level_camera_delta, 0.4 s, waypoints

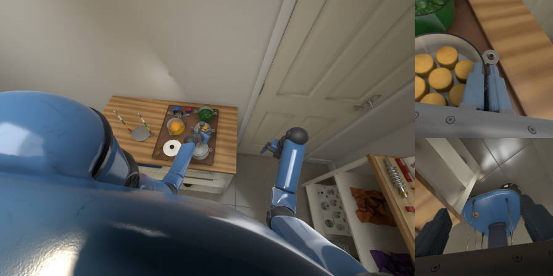R 339 728 311, -7 100 4, 83 8 -55, 94. L 14 841 531, 47 62 63, 80 0 -60, 9. Base. Camera 1754, 0 86 50, 100 0 0

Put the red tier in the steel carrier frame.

R499500500 L500496500500500500492 B500500500
